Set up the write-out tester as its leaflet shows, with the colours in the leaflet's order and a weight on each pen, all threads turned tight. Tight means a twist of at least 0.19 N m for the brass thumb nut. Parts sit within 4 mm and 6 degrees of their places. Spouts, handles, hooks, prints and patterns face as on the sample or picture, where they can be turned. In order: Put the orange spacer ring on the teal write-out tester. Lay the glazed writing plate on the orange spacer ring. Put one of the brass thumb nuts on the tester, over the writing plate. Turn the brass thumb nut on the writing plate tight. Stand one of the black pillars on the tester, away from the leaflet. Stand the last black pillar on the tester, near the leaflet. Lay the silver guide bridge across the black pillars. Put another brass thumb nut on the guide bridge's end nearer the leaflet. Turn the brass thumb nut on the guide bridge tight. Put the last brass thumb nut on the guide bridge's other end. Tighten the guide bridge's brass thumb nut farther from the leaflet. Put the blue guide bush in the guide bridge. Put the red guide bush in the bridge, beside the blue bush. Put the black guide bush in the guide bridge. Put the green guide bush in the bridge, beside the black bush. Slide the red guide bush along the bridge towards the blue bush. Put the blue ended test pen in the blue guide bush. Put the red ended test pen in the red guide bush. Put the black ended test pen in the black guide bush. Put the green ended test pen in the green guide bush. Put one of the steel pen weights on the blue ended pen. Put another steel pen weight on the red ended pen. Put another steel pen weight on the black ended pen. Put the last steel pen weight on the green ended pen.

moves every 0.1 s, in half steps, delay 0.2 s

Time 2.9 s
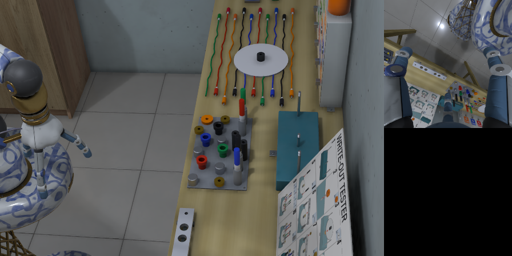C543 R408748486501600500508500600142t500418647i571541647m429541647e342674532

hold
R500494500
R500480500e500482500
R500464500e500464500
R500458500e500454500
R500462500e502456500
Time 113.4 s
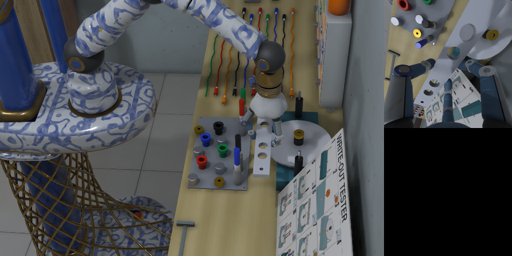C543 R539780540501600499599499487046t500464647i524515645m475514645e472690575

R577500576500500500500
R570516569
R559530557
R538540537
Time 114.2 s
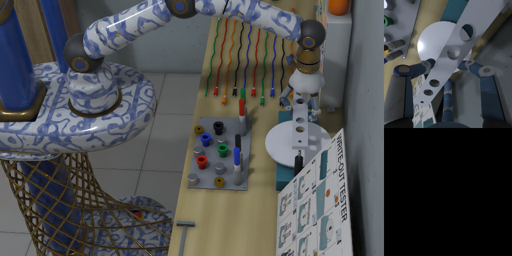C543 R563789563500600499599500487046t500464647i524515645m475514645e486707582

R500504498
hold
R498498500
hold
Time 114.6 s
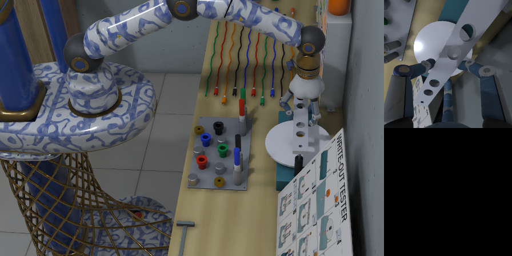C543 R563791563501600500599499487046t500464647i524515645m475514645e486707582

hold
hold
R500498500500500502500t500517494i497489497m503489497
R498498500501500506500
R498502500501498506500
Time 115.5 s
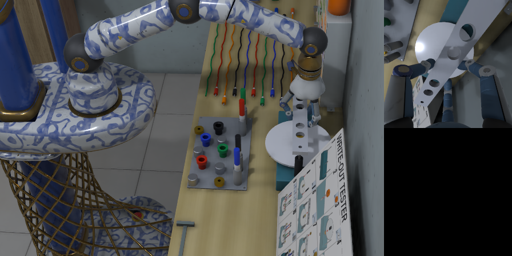C543 R563792563498600500599502488046t500464647i525514645m475514645e488710581

R500508500
R500508500
R500508500
R498508500
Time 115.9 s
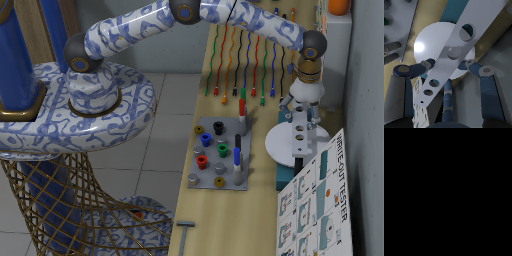C543 R562795563498600500599502488046t500464647i525514645m475514645e488711581

R498508500
R498508500
R500510500
R500510500
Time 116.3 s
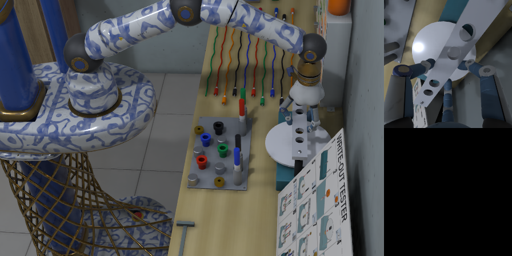C543 R562797563498600500599502488046t500464647i525514645m475514645e488711581

R500508500
R498506500
hold
hold
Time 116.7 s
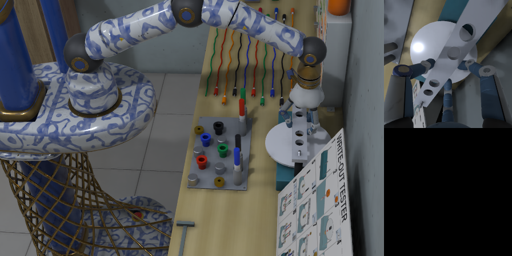C543 R562800563498600500599502488046t500464647i524514645m475514645e489712581

R500498500
hold
hold
hold
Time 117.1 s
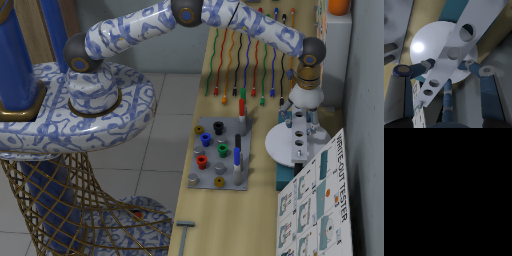C543 R562800563498600500599502488046t500464646i524514645m475514645e489712581

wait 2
R500500498t500511497i498495499m503495499
Rt500502500i500499500m500499500
Rt500499500i501500500m499500500
Rt500499500i501500500m498500500
Rt500499500i502501500m498501500
Rt500498500i503501500m497501500
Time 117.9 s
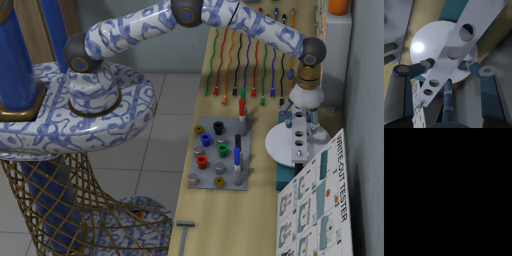C543 R562800563498600500599502488049t500461647i525515645m474515645e489712581

Rt500495500i509504501m491504501
Ri509504501m491504501
Rt500499500m494504501
Rt500502500
hold
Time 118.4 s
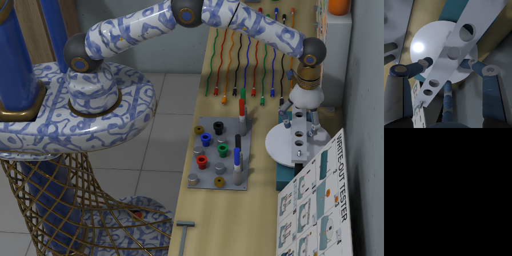C543 R562800563498600500599502488064t500457647i533519646m466519646e489712581

Rm499500500
Rm499500500
hold
R500498500
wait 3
R500486500t500505499i497498500m504498500
R496470501t500511499i492496500m508495500
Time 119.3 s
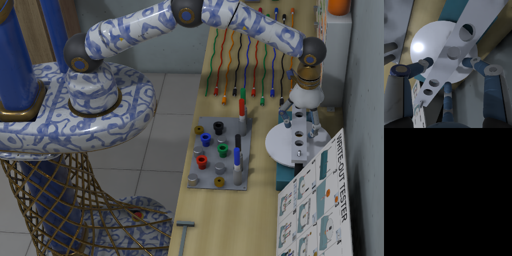C543 R562800563498600500599502488065t500459647i535520646m465520646e489712581

R480452494502502500500t500503500i497499500m503498500
R460442484t500506499i492495498m508495498
R433444471502502498500t500511497i486492496m514492496
R415454463502502498500t500504501i497498501m503498501
